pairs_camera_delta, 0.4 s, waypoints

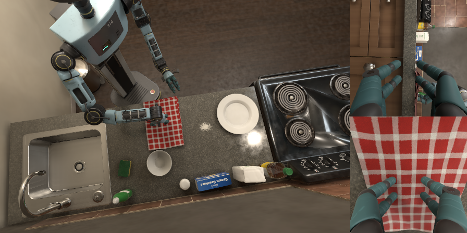R -99 31 1237, 1 22 98, 99 -15 3, 49, tips 19 -33 131, 19 32 131, -19 33 131, -19 -33 131. L 7 -189 1334, 51 85 -15, 1 -19 -98, 30, tips 18 23 131, 19 -23 131, -19 -23 131, -19 23 131. Camera 2153, -1 -21 -98

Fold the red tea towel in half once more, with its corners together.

R: position x=+1 y=+2 z=+9 grip=+1 thumb thumb_x=+0 thumb_y=+0 thumb_z=+0 index index_x=+0 index_y=+0 index_z=+0 middle middle_x=+0 middle_y=+0 middle_z=+0 ring ring_x=+0 ring_y=+0 ring_z=+0 | L: position x=+0 y=+0 z=+0 grip=+1 thumb thumb_x=+0 thumb_y=+0 thumb_z=+0 index index_x=+0 index_y=+0 index_z=+0 middle middle_x=+0 middle_y=+0 middle_z=+1 ring ring_x=+0 ring_y=+0 ring_z=+0
